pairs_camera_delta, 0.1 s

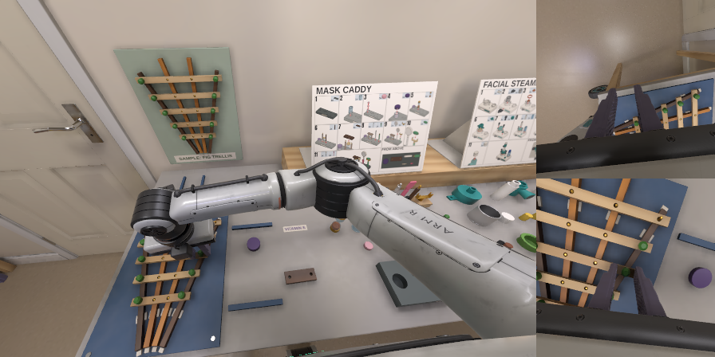R -190 206 499, -4 59 81, 97 -17 17, 30. L -484 189 300, 0 71 71, -4 -70 71, 30. Base. Head -7 45. Camera 542, 0 -71 -71

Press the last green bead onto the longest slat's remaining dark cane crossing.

R: position x=+2 y=-10 z=-13 rotation rx=+0.0 ry=+0.1 rz=+0.0 | base forward=+0 left=+0 turn_left=+0.0
